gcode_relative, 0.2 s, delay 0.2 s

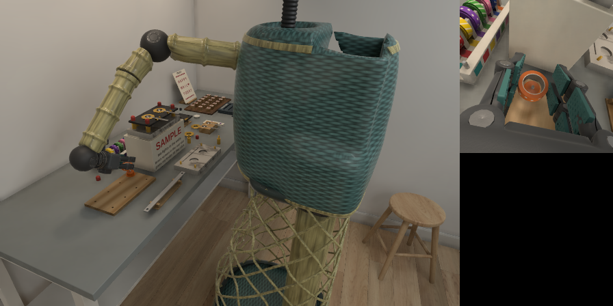R 621 154 933, 9 -84 -53, -99 -10 -1, 43. Base. Camera -202 945 1575, 36 -79 -49, -91 -42 2

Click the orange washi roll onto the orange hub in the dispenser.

G91 G1 X0.0 Y-0.9 Z-12.1 A0.0 B0.0 C0.0 S31.3
